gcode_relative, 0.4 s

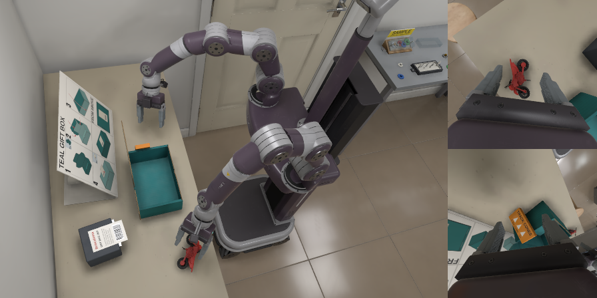R 515 -214 121, 11 43 -89, -84 52 15, 79. L 481 312 111, 31 34 -89, 71 -70 -2, 80. Base. Camera 620 619 1270, -26 -48 -84, -95 28 14

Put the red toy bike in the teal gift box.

T1 G91 G1 X19.3 Y10.5 Z-9.0 A-4.1 B-5.4 C15.0 S79.0
T2 G91 G1 X2.7 Y3.4 Z-4.4 A2.1 B-1.8 C7.5 S86.9
